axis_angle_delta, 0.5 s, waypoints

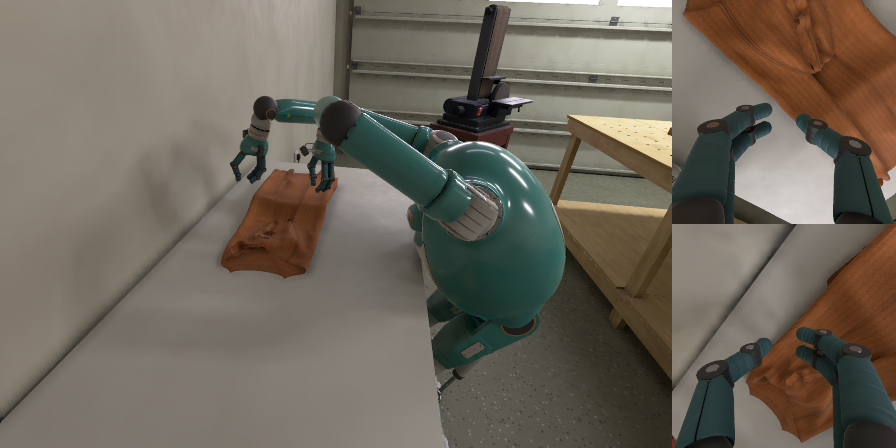R 708 -81 178, 35 0 -94, -65 -72 -24, 26, tips 0 -22 146, 12 21 146, -12 21 147. L 469 -75 177, 15 0 -99, 67 -74 10, 26, tips 0 22 145, 12 -21 147, -12 -21 147. Base. Camera 285 954 622, 10 -87 -49, -99 -14 4

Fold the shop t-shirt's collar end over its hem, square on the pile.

right position: 0.0 0.0 0.0; gripper: 2.7; thumb: 0.0 0.0 0.0; index: 0.0 0.1 0.0; middle: 0.0 0.0 0.0
left position: 0.0 0.0 0.0; gripper: 2.6; thumb: 0.0 0.0 0.0; index: 0.0 -0.1 0.0; middle: 0.0 0.0 0.0
base: 0.0 4.8 -0.1
